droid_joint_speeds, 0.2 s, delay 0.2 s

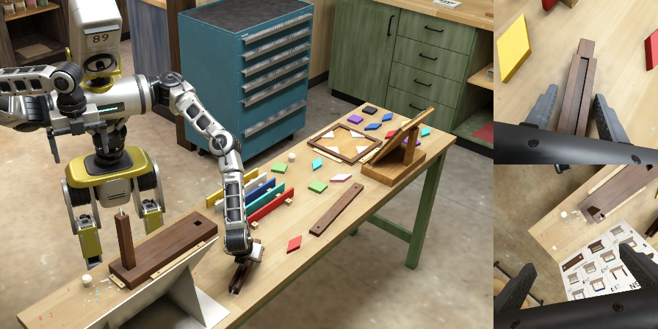R joints 137 29 -105 92 -49 98 -119, 389 -107 470, 0 0 -100, 0 100 0, 110. L joints 76 20 -126 41 101 -87 -19, 467 330 18, -43 39 -82, 67 74 0, 48. Torso joints 458. Base. Camera 1615 -174 1225, -76 33 -56, 39 92 1

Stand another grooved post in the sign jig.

[0.00, 0.00, 0.00, 0.00, 0.00, 0.00, 0.00, 0.00, 0.00, 0.00, 0.00, -0.01, 0.00, 0.00, 0.00, 1.00, 0.000, 0.000, 0.000, 0.00]
